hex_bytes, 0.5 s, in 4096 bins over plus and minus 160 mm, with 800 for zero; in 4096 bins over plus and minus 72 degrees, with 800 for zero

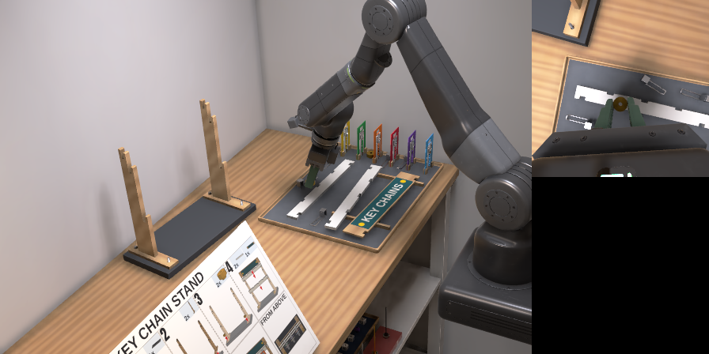R 33 1042 1733, -30 95 11, 27 -3 96, 25. Base. Camera 1107, -4 51 86, 100 8 0

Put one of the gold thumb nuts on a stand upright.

C7626F9098F57E1598FFF800800800
